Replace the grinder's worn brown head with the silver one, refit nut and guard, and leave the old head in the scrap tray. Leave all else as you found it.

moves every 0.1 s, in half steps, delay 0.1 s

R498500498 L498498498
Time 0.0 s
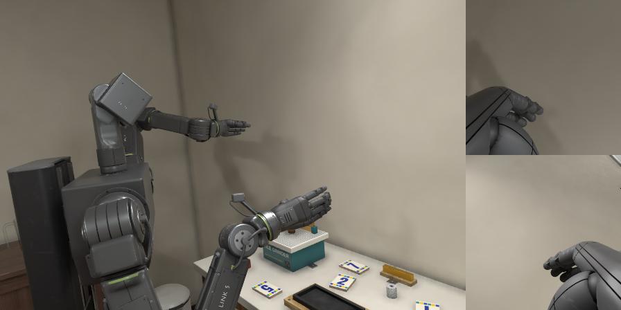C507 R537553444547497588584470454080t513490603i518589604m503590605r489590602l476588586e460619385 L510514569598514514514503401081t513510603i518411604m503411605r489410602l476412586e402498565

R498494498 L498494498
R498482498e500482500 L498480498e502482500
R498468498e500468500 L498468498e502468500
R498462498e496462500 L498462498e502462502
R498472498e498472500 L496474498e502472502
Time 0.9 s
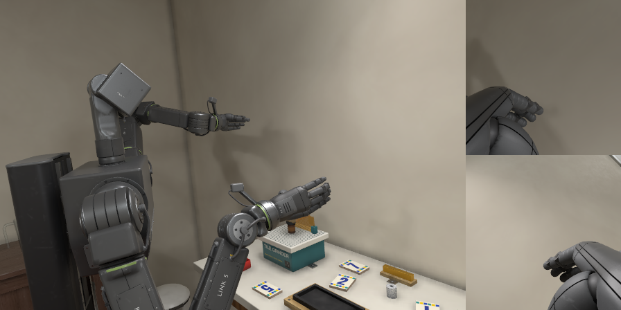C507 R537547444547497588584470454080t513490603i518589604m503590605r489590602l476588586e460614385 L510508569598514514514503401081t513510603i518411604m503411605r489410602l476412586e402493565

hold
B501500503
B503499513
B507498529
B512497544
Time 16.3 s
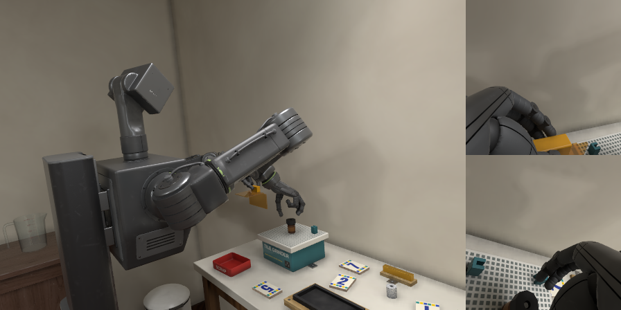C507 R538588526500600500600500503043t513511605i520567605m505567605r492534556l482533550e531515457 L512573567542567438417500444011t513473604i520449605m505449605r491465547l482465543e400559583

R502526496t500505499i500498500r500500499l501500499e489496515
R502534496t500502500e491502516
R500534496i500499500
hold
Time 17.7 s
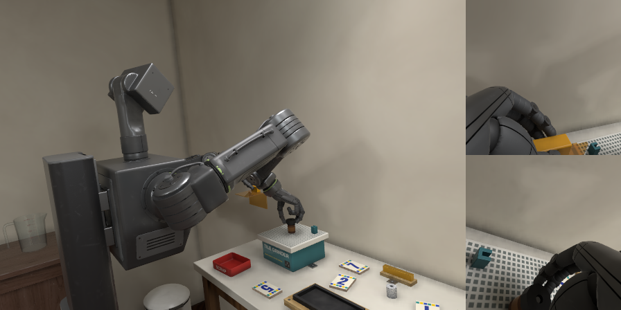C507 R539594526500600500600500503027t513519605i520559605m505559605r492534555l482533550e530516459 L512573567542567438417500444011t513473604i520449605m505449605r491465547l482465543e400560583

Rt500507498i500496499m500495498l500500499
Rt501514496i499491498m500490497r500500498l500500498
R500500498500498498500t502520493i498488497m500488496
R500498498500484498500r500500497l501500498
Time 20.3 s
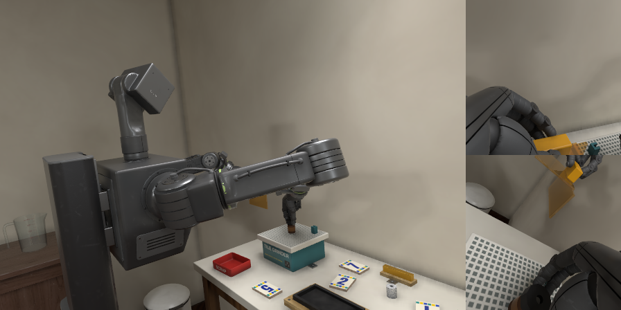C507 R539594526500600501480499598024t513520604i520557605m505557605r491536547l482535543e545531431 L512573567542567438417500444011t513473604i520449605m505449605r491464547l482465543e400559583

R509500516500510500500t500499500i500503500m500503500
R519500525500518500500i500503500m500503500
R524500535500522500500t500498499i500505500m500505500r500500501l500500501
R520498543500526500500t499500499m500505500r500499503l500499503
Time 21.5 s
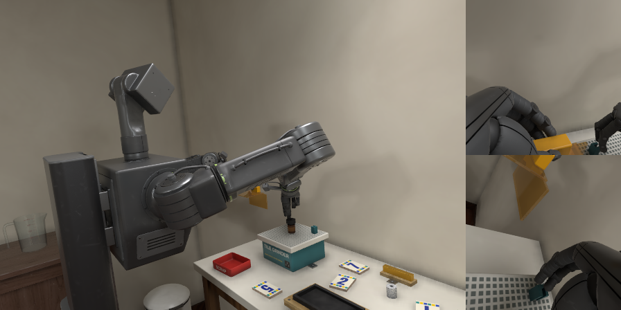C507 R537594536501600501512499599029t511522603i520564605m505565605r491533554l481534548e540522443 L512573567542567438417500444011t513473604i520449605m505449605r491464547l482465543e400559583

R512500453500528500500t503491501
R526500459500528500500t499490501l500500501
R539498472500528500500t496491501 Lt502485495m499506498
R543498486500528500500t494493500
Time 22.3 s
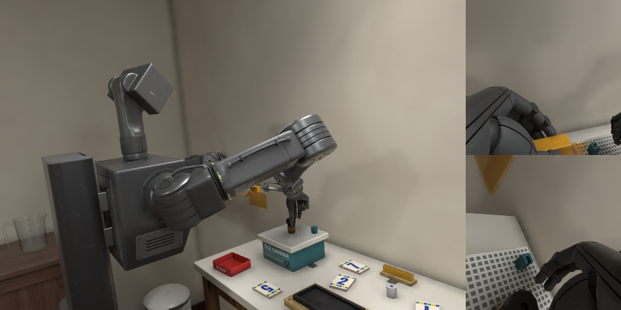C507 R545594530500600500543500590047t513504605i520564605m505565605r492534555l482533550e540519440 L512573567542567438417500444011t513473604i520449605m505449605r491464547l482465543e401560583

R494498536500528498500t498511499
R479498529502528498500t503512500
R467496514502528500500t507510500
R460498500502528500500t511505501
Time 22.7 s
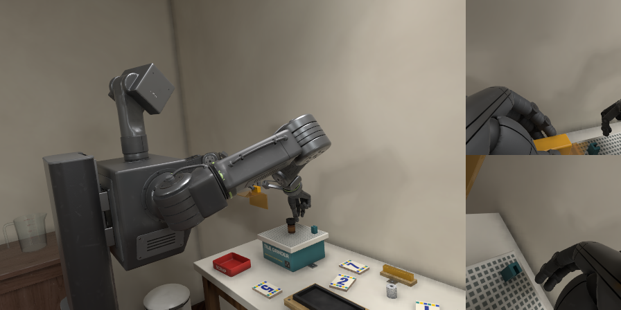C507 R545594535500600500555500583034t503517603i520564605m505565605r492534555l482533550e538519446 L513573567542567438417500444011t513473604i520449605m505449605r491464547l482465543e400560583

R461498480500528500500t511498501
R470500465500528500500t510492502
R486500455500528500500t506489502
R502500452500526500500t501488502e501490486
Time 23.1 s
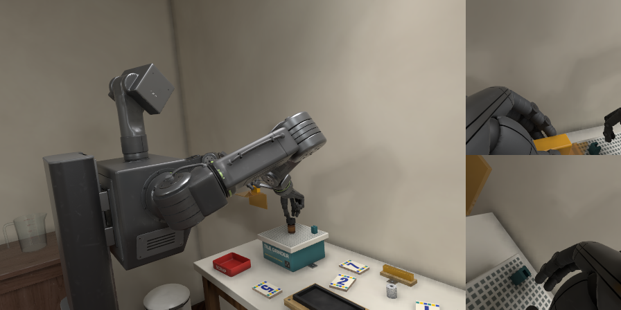C507 R540594534500600500566499575027t516525603i520564605m505565605r492534555l482533550e537518447 L512573567542567438417500444011t513473604i520449605m505449605r491464547l482465543e400560583

R520500457500526500500t497489501
R533498467500526500500t494491501
R541498482500526500500
R546498496500528500500t492499500
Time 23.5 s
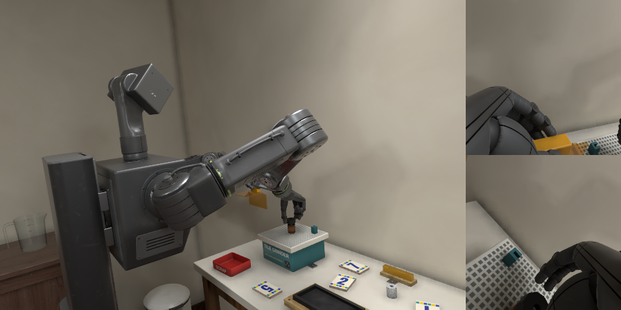C507 R541594527500600501576499565042t520510605i520564605m505565605r492534555l482533550e537516444 L512573567542567438417500444011t513473604i520449605m505449605r491464547l482465543e400560583

R541500512500528500500t492504500
R531500525500526498500t494509500
R514498533500526498500t498513500
R498498534500526498500t503514500
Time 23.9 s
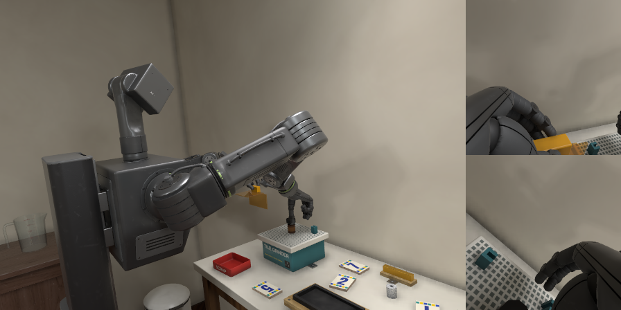C507 R548594528500600500586500551047t505504604i520564605m505565605r492534555l482533550e537518448 L512573567542567438417500444011t513473604i520449605m505449605r491464547l482465543e401560583

R477498529500528500500t508513500
R463498520500528500500t511507500
R456500502500528500500t511500501
R455500484500526500500t509494501
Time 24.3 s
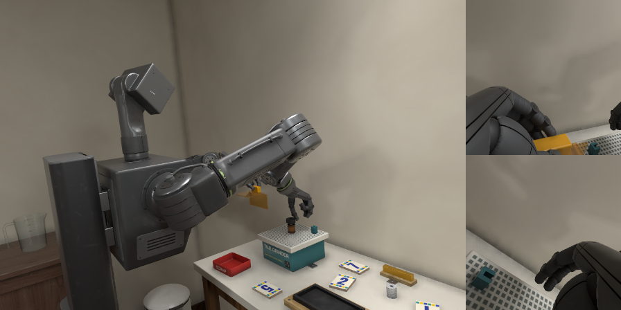C507 R547594532500600500592500540028t507524603i520564605m505565605r492534555l482533550e535518453 L513573567542567438417500444011t513473604i520449605m505449605r491464547l482465543e400560583

R465500468500526500500t506490502
R478500457500526500500t501488502
R496498452500528500500t498488501
R512498453500528500500t494490501
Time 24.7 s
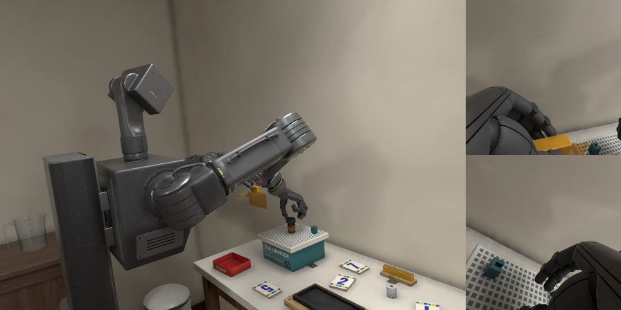C507 R541594529501600500597499526032t521520604i520564605m505565605r492534555l482533550e533517455 L512573567542567438417500444011t513473604i520449605m505449605r491464547l482465543e400560583

R528498463500526500500t493493500
R539498474500526500500t492499500
R542500490500526500500t492503500
R540500506498528500500t493509500e489506525
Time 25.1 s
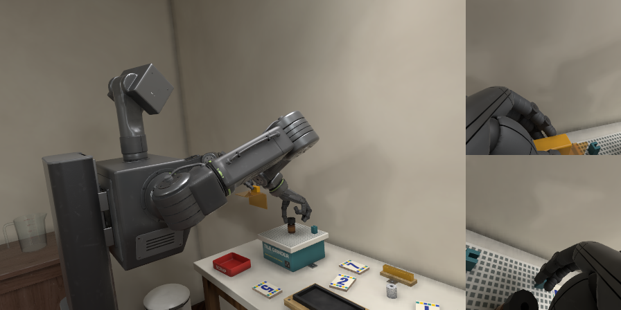C507 R544594523500600500599500511048t516503604i520564605m505565605r492534555l482533550e534517453 L512573567542567438417500444011t513473604i520449605m505449605r491464547l482465543e400560583

R529500521500526500500t497512500e480504541 Lt501486495i499508497
R517498531500528500500t503514500e470498551
R498498534500528498500t508513501e463494558
R479498533500528498500t513508501e455488562
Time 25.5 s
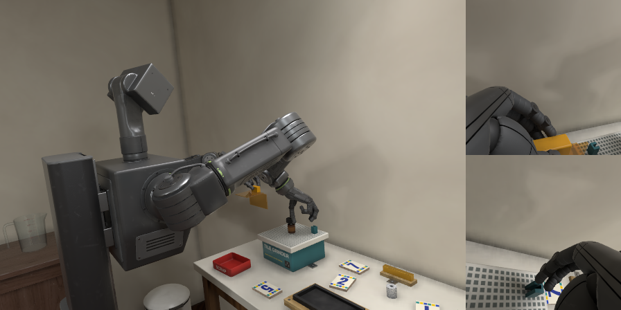C507 R549594524500600500600500496040t501512603i520564605m505565605r492534555l482533550e532518457 L512573567542567438417500444011t512473604i520449605m505449605r491464547l482465543e401560583

R463500522500526498500t513501501e454484554
R452498508500526500500t511495501e462486542
R448498490500526500500t506490502e471488529
R447498478500526500500t501488502e481490519
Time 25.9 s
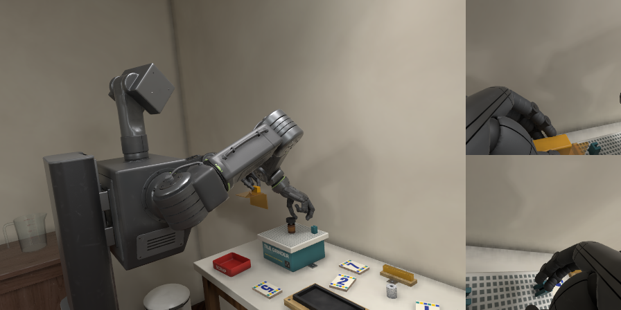C507 R546593529501600500598499482026t516526603i520564605m505565605r492534555l482533550e526515465 L513573567542567438417500444011t512473604i520449605m505449605r491464547l482465543e400560583

R461498478t497488501e487492513
R479498485500510500500t496491500
R492500492500504500500t495498500
Rt496501500
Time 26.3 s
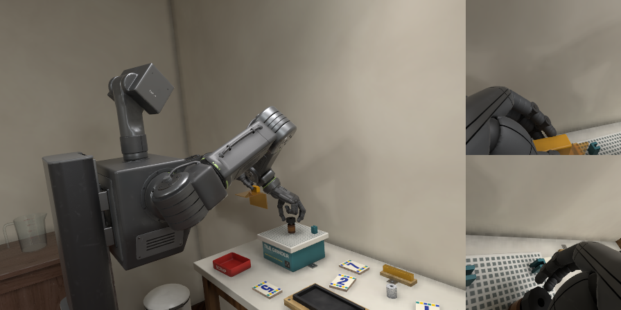C507 R539593526501600500596499471039t517512604i520564605m505565605r492534555l482533550e524513467 L512573567542567438417500444011t512473604i520449605m505449605r491464547l482465543e400560583

Rt497503500
hold
R500498494
R507498482e500490494
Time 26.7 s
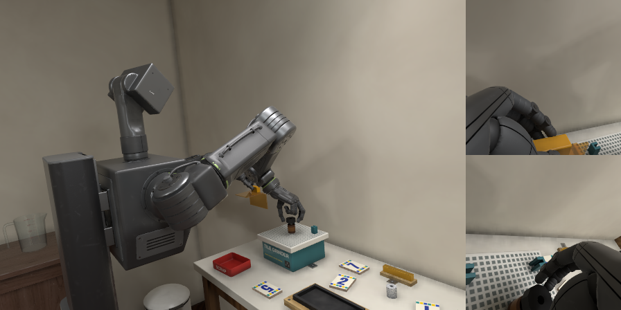C507 R539594526501600499595499470038t513514604i520564605m505565605r492534555l482533550e523513467 L512573567542567438417500444011t512473604i520449605m505449605r491464547l482465543e400560583

R516498465e501478484
R528496461e505476478
R536496464e511486477
R543498478e511500485
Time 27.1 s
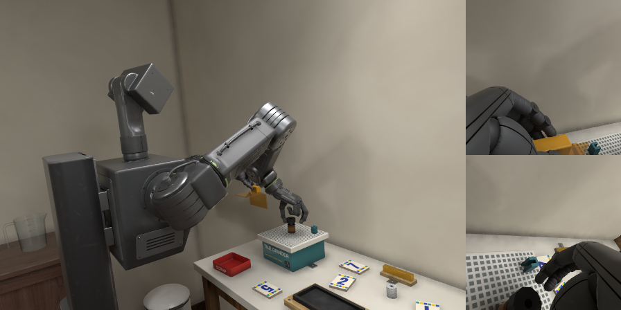C507 R541593522501600500595499470042t513509605i520564605m505565605r492534555l482533550e524510465 L512573567542567438417500444011t512473604i520449605m505449605r491464547l482465543e400560583

R546498496t500507499
R541498516t503509500
R529498533t507510500
R510498544t510508500e495532528
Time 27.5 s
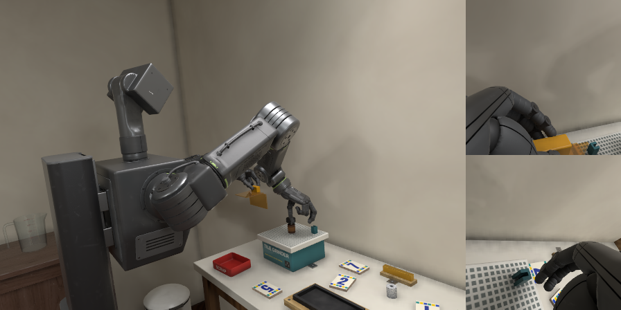C507 R548593521501600499596499470037t505514604i520564605m505565605r492534555l482533550e525511463 L512573567542567438417500444011t512473604i520449605m505449605r491464547l482465543e401560583

R488500549t509502500e495538530
R464500542t505498501e491532530
R449500530t502496501e483518529
R446498500t498495501e487496513
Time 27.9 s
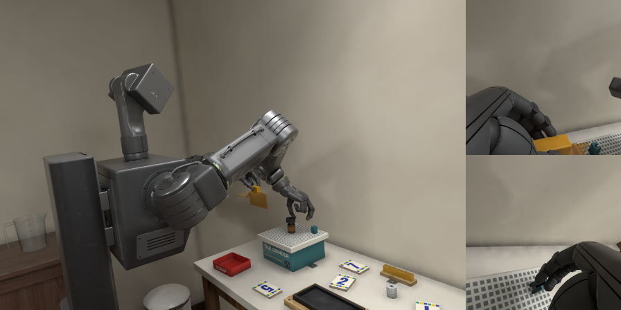C507 R546593529501600499595499470033t516519604i520564605m505565605r492534555l482533550e524515467 L512573567542567438417500444011t512473604i520449605m505449605r491464547l482465543e400560583

R451498474t497496500
R467498469t497497500 Lt503486495m501507497
R483498477
hold
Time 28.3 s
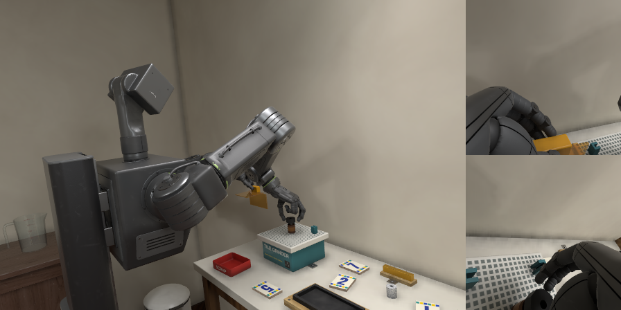C507 R539593527501600500595499470037t513514604i520564605m505565605r492534555l482533550e523514467 L512573567542567438417500444011t513473604i520449605m506449605r491464547l482465543e400560583

hold
hold
hold
Rt500506500i500495500m500495500
Rt500511500i500490500m500490500
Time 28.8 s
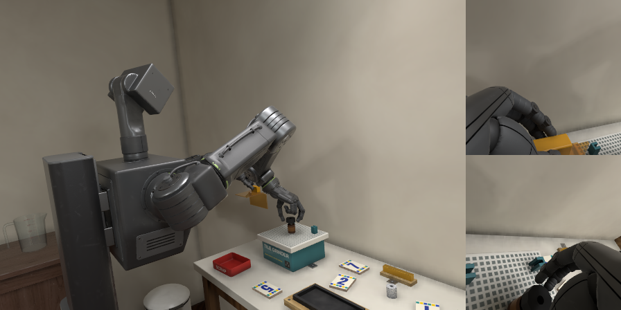C507 R539593526501600499595499470037t513514604i520564605m505564605r492534555l482533550e523513467 L512573567542567438417500444011t513473604i520449605m506449605r491464547l482465543e400560583

Rt500505500i500499500m500499500
Rt500499500i500499500m500500501
Rt500506498i500497499m500497499l501500499
Rt501513497i499493499m500493498r500500498l501500498
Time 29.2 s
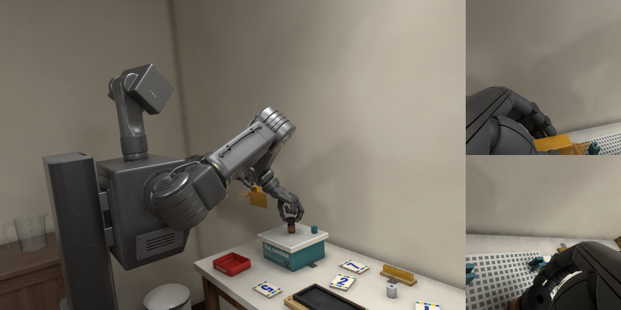C507 R539593526501600499595499470028t513519605i520560605m505561606r492534555l482533550e523513467 L512573567542567438417500444011t513473604i520449605m506449605r491464547l482465543e400560583

Rt501518495i499491498m500491497
Rr500500498l501500498
R498498496500492500500i499491498m500492497r500500498l501500498
R498498496500478500500r500500498
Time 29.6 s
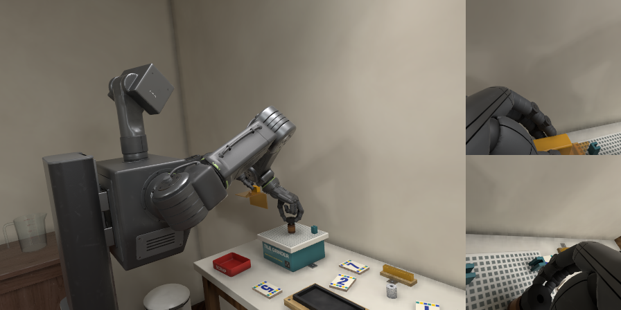C507 R538593526501600499596499471024t513521604i520558605m506558605r492534553l483533548e523513467 L512573567542567438417500444011t513473604i520449605m506449605r491464547l482465543e400560583

R500498496500450500500r500500498l500500498
R500498496500418500500r500500498l500500498
R500500496500392502500e556504419
R500498496502376502500t503517495m499492498r500500498l500500498e571522397
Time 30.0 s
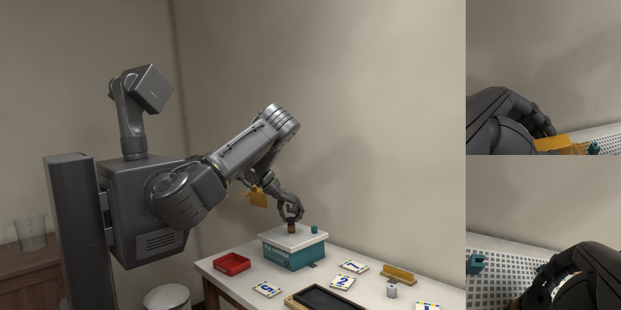C507 R539593526501600499600499507024t512521604i520557605m506558605r492534550l482533545e528511460 L512573567542567438417500444011t513473604i520449605m506449605r491464547l482465543e401560583

R500498496502370502500
R500498496502368500500
R498498496502370500500r500501498l500501499e540516410
R498498496502370500500
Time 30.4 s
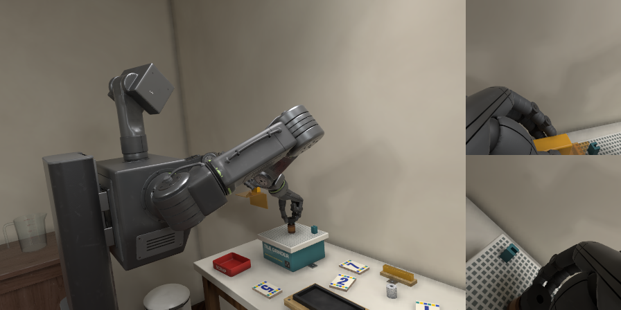C507 R539593526500600499570501571024t513521604i520558605m505558605r492534549l482533544e537514443 L512573567542567438417500444011t513473604i520449605m506449605r491464547l482465543e400560583

R498498496502374500500e529532435
R500498498504380500500e532556445
R500498500506384500500e538600450
R502498498504382502500e535628466
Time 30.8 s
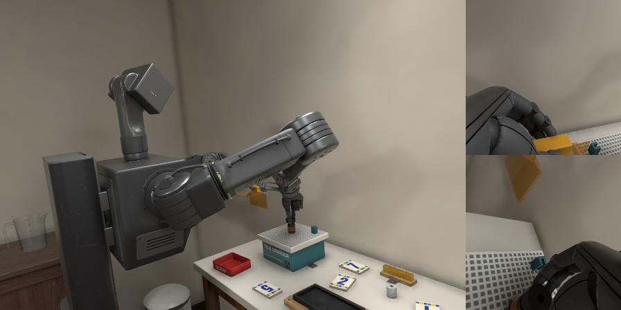C507 R538593526501600498518502598024t513522604i520558605m505558605r492535548l482534543e540518436 L512573567542567438417500444011t513473604i520449605m506449605r491464547l482465543e400560583

R502498498504376502500t502516495r500501499l500501500 Lt503485495
R502498498502370504500
R498496498504374504500
R498488498504408504500
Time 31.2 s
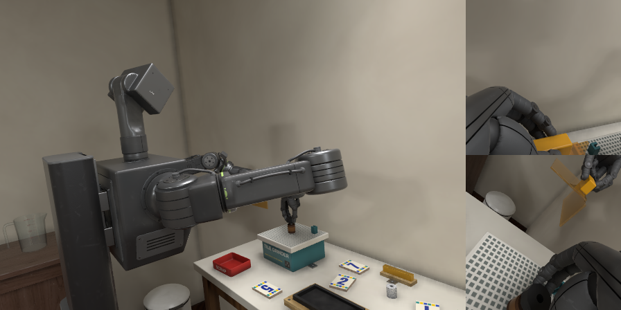C507 R539593526501600498454502589024t514521604i520558605m505558605r492535547l482535543e545536433 L512573567542567438417500444011t514473604i520449605m506449605r491464547l482465543e400560583

R496478496504450504500
R496470496502492502500e498486504
R494468496500520500500
R486474499500538500500t500516495i499490497r499501500
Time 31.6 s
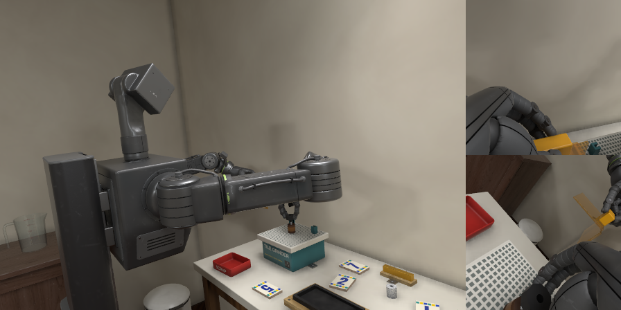C507 R539590526500600500431499573024t514521604i520558605m505558605r492535547l482535543e544542438 L512573567542567438417500444011t514473604i520449605m506449605r491464547l482465543e400560583

R476484501500546500500
R466492502500548500500
R460498502500550500500
R456500502500550500500
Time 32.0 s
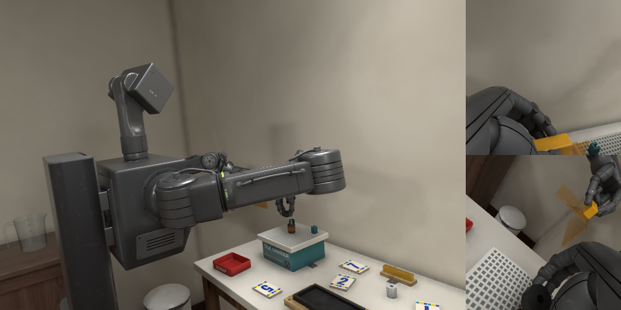C507 R535588526500600500451500587024t512521604i520557605m505558605r491536547l482535543e545536434 L512573567542567438417500444011t514473604i520449605m506449605r491464547l482465543e400560583

R456500502502550500500e492444498
R460504502502550500500
R462508502500550500500
R468514501500550502500
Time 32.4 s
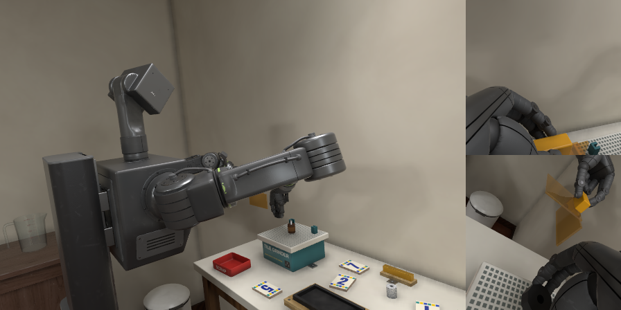C507 R529588527501600500477500597024t512521604i520557605m505558605r491536547l482535543e544528433 L512573567542567438417500444011t514473604i520449605m506449605r491464547l482465543e400560583

R472520501500550502500
R478526499500550502500
R482530499500550500500
R488534499500550500500
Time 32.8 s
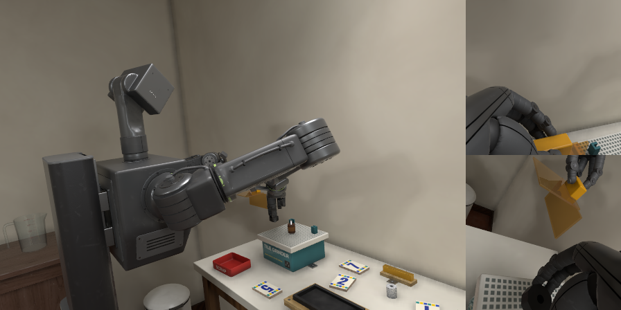C507 R524592528500600499504501600024t512521604i520557605m505558605r491536547l482535543e541521436 L512573567542567438417500444011t514473604i520449605m506449605r491464547l482465543e400560583

R490536498502550500500e497516530
R494536498502546500500
R494534498502540500500
R496534498
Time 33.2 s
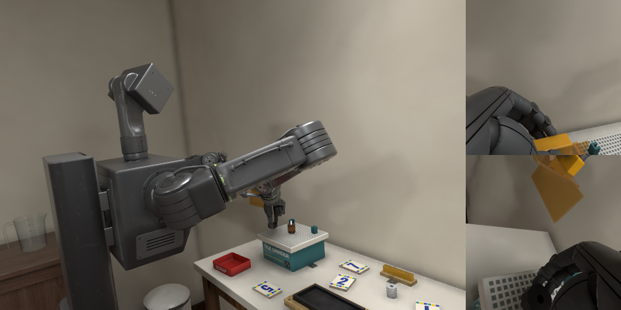C507 R523599528500600499533501595024t512521604i520557605m505558605r491536547l482535543e541524441 L512573567542567438417500444011t514473604i520449605m506449605r491464547l482465543e400560583

R498530498t503517496i498491498
R498522498500506500500
hold
hold
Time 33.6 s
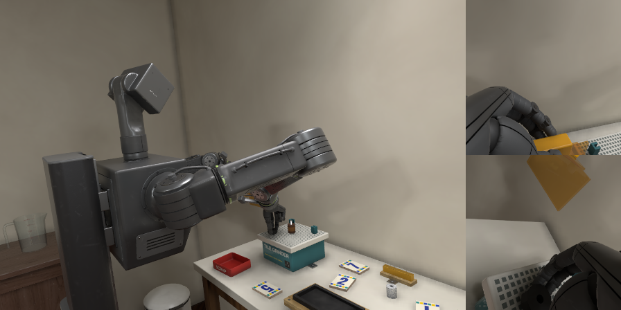C507 R523602528500600500538500592024t513521604i520558605m505558605r491536547l482535543e541527443 L512573567542567438417500444011t514473604i520449605m506449605r491464547l482465543e400560583

hold
hold
R500500498500498500500t500509498i499495499m500496499
Rt500500499i500499500m500499500
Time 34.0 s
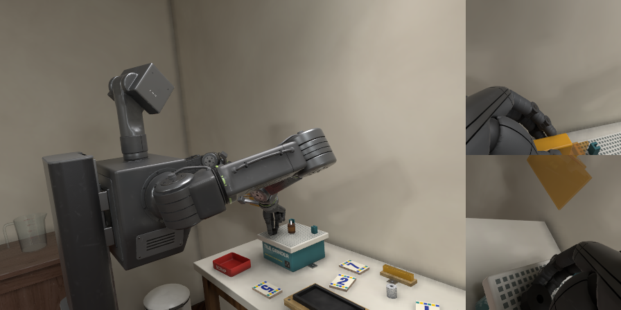C507 R523603528500600500539501592024t513521604i520558605m505558605r491536547l482535543e541527443 L512573567542567438417500444011t514473604i520449605m506449605r491464547l482465543e400559583

R500500498500496500500t500499500i500501500m500501500
Rt500499500i500502500m500502500
R500500496500496500500t500499500i500503500m500503500
R500496496t500498500i500503500m500503500
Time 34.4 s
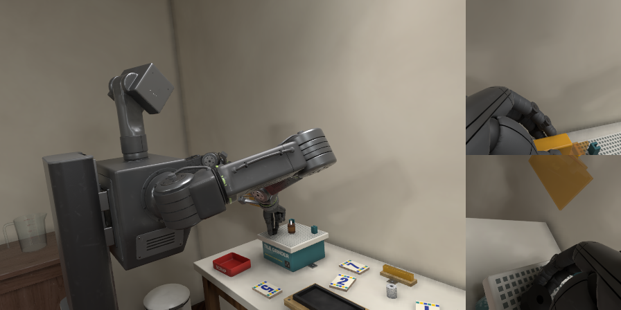C507 R523603528500600499537501593029t513519604i520560605m505560605r491536547l482535543e541527443 L512573567542567438417500444011t514473604i520449605m506449605r491464547l482465543e400560583

R498478496t500496500i500504500m500504500r500498502l500500501
R498458496502500500500r500498503l501498503e496470490
R500446496508510506500r500498506l501498504e499474480
R502446496517522513500m501501500l500499502e505486470
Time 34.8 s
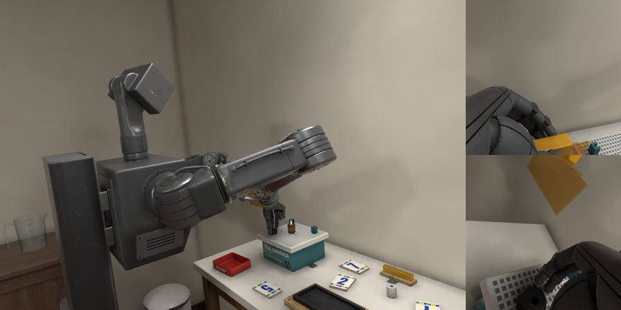C507 R523598528499600501537500593036t513515604i520564605m505564605r491534550l482533546e541524441 L512573567542567438417500444011t514473604i520449605m506449605r491464547l482465543e400560583

R504452494521530519500l500500501
R508456492523536521500r500500502l500500501
R512464489525536521500
R519470487525538521500r500500502l500500501
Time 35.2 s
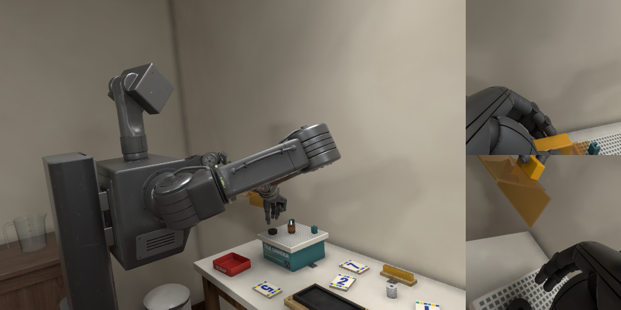C507 R523591528490599513553494584037t513515604i520564605m506564605r491534554l482533548e543525435 L512573567542567438417500444011t514473604i520449605m506449605r491464547l482465543e400560583

R527480485525538523500l501500501
R535488482527538523500l501500501
R539496480527538523500l500500501
R543500478527538521500l500500502
